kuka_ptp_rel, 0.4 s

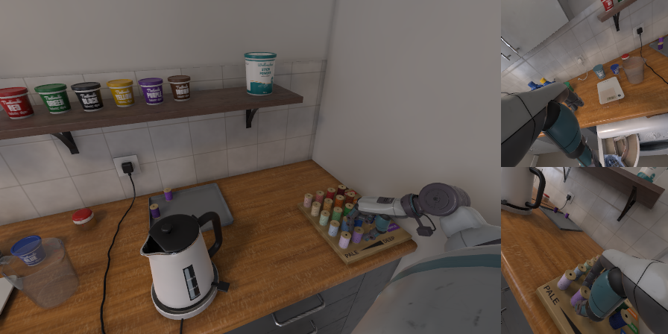R joints -25 32 60 117 76 -73 -32, 309 -667 63, 16 1 -99, 98 11 16, 17, tips 22 32 154, 23 82 155, 9 56 79. L joints 9 66 35 134 72 -98 29, 447 455 327, 0 0 -100, -100 0 0, 119, tips 21 14 152, 30 -130 154, 6 -130 154. Torso joints 552. Base. Head -39 32. Camera 120 -57 631, 66 -54 -52, -64 -77 0

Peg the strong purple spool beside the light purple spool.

R: PTP_REL {A1 -0.23, A2 0.96, A3 1.25, A4 0.83, A5 0.67, A6 -1.06, A7 1.42}
R: GRIP(18.4)
R: SET_thumb({thumb_x -0.1, thumb_y -0.1, thumb_z 0.0})
R: SET_index({index_x 0.0, index_y 1.3, index_z 0.0})
R: SET_middle({middle_x 0.0, middle_y -1.6, middle_z 8.2})
